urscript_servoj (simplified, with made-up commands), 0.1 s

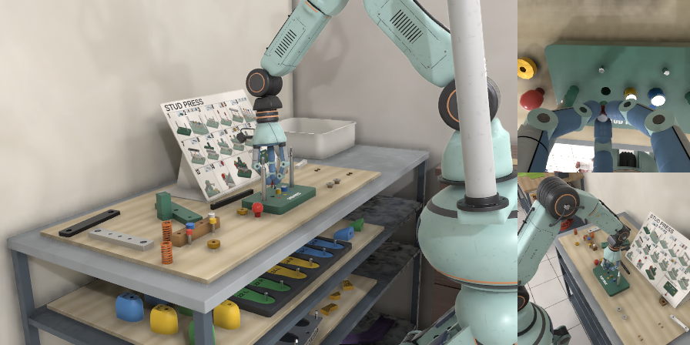R joints -6 27 105 8 47 120, 429 79 79, -14 10 -98, -50 -86 -2, 6, tips 0 -12 146, 9 5 146, -9 5 146. Torso joints 249. Base. Camera -271 1203 441, 53 -81 -25, -84 -55 -3
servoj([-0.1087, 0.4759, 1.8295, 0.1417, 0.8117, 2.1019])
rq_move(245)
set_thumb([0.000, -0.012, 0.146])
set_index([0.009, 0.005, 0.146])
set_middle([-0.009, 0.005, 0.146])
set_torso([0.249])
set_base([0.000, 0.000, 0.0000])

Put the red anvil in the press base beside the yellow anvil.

servoj([-0.1057, 0.5061, 1.8366, 0.1540, 0.7702, 2.0853])
rq_move(255)
set_thumb([0.000, 0.000, 0.140])
set_index([-0.006, -0.003, 0.136])
set_middle([0.005, -0.004, 0.137])
